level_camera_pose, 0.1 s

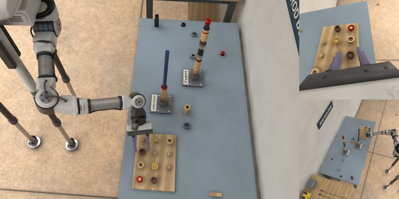R -34 1209 435, 9 68 -73, -99 1 -11, 45. Base. Camera 1267, 0 87 49, 100 0 0
R492802359509568427401501489045 B500500500

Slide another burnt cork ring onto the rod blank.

R492803359509568427401501489045
